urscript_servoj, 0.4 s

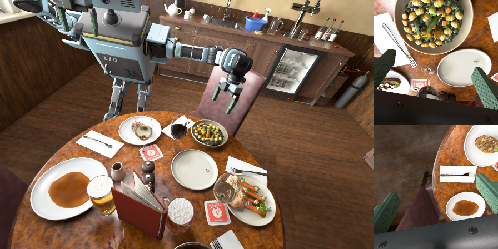R joints 156 4 -75 70 -61 115 -103, 432 14 457, 0 0 -100, 0 100 0, 110. L joints 95 92 -47 79 99 -99 -67, 411 645 228, 18 -16 -97, 83 55 6, 110. Torso joints 345. Camera 1149 497 705, -75 0 -66, -13 98 15
servoj([2.7173, 0.0672, -1.3121, 1.2180, -1.0591, 2.0130, -1.7921]) # right
rq_move(0) # right
servoj([1.6668, 1.6027, -0.8145, 1.3832, 1.7281, -1.7296, -1.1696]) # left
rq_move(0) # left
set_torso([0.345])

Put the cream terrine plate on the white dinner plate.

servoj([2.7147, 0.0682, -1.3118, 1.2197, -1.0600, 2.0125, -1.7919]) # right
servoj([1.9486, 1.4872, -1.1012, 1.3910, 1.6266, -1.7014, -1.3970]) # left
